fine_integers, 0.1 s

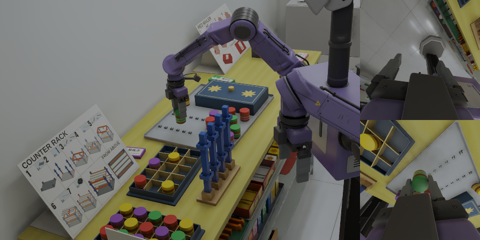R 480 -443 146, 0 -1 -100, 29 -96 1, 42. L 332 302 347, 0 0 -100, -1 -100 0, 94. Base. Camera 739 1169 1035, -14 -86 -49, -97 21 -11
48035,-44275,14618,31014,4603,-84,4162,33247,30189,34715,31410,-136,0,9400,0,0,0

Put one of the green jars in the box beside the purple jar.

52566,-39057,13407,31210,3523,20,3162,33221,30178,34730,31404,-136,1,9400,-1,1,1
